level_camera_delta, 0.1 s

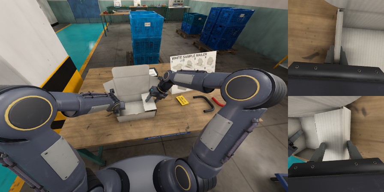R 49 509 430, -45 89 1, 88 44 19, 58. L -184 569 405, -9 90 43, 98 1 18, 9. Base. Camera 592, 0 73 68, 100 0 0

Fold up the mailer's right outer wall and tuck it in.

R497508502508503485500 L496513503504498504492 B500500500
